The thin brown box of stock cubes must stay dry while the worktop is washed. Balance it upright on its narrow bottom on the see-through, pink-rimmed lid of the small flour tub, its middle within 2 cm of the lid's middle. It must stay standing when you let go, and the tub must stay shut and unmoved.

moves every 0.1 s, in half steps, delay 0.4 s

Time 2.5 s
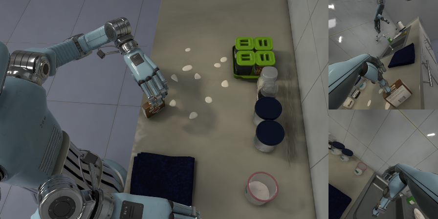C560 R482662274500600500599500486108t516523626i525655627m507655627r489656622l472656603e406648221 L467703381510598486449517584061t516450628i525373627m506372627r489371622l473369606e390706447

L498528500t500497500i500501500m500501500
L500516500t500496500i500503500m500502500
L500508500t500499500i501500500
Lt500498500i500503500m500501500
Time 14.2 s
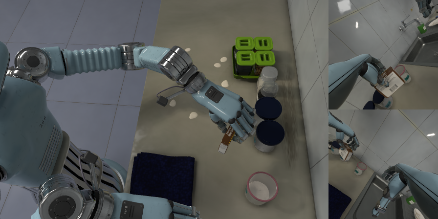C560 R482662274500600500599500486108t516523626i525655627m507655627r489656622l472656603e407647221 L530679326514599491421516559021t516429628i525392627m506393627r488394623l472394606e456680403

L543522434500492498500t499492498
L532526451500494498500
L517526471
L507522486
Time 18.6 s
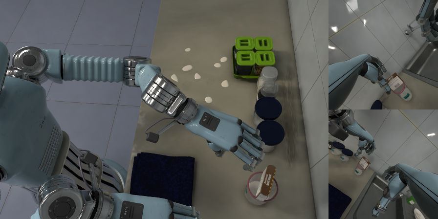C560 R482662274500600500599500486108t516523626i525655627m507655627r489656622l472656603e406647221 L523668309519598492415521548057t516448628i525374628m507375627r488374623l472371606e460676388

hold
hold
hold
hold
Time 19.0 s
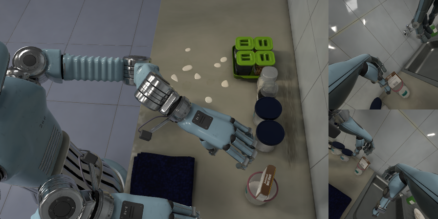C560 R482662274500600500599500486108t516523626i525655627m507655627r489656622l472656603e406647221 L520668310518598492415520548057t516448628i525374628m507375627r488374623l472371606e460676389

hold
hold
hold
hold
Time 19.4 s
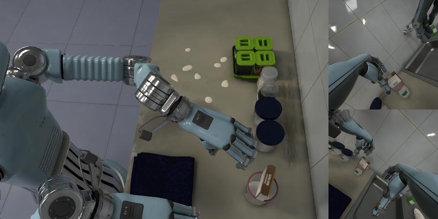C560 R482662274500600500599500486108t516523626i525655627m507655627r489656622l472656603e406647221 L520668310518598492415519548057t516448628i525374628m507375627r488374623l472371606e460676388

hold
hold
hold
hold
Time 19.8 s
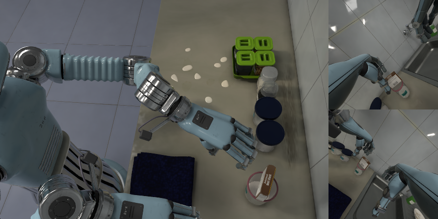C560 R482662274500600500599500486108t516523626i525655627m507655627r489656622l472656603e406647221 L520668310518598492415519548057t516448628i525374628m507375627r488374623l472371606e460676388

done
